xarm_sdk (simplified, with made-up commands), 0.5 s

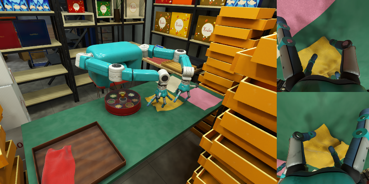R 521 71 48, 0 2 -100, -98 20 0, 51, tips 0 -32 123, 96 0 109, 0 32 123, -94 0 110. L 556 261 46, -1 1 -100, 99 13 -1, 50, tips 0 31 123, 96 0 109, 0 -32 123, -96 0 109. Base. Camera 1097 -560 648, -68 52 -52, 59 81 4
right.set_servo_cartesian([521.3, 71.0, 47.5, -180.0, 1.1, -101.6])
right.set_gripper_position(342)
right.move_thumb(0.0, -32.2, 122.6)
right.move_index(95.9, 0.0, 108.6)
right.move_middle(0.0, 32.1, 122.8)
right.move_ring(-94.2, 0.0, 110.3)
left.set_servo_cartesian([555.5, 261.3, 45.7, -179.7, -0.4, 97.5])
left.set_gripper_position(334)
left.move_thumb(0.0, 31.5, 123.3)
left.move_index(96.1, 0.0, 108.7)
left.move_middle(0.0, -31.5, 123.1)
left.move_ring(-95.8, 0.0, 108.8)
base.move(0.0, 0.0, 0.0)

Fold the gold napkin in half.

right.set_servo_cartesian([524.0, 70.0, 33.7, -179.7, 0.5, -101.6])
right.set_gripper_position(344)
right.move_index(95.2, 0.0, 109.1)
right.move_middle(0.0, 32.2, 122.7)
right.move_ring(-97.1, 0.0, 107.5)
left.set_servo_cartesian([556.1, 258.8, 32.3, -179.7, -0.3, 97.5])
left.set_gripper_position(333)
left.move_thumb(0.0, 30.9, 122.7)
left.move_index(96.4, 0.0, 108.5)
left.move_middle(0.0, -31.6, 123.0)
left.move_ring(-96.1, 0.0, 108.5)
base.move(0.2, 0.0, 0.0)
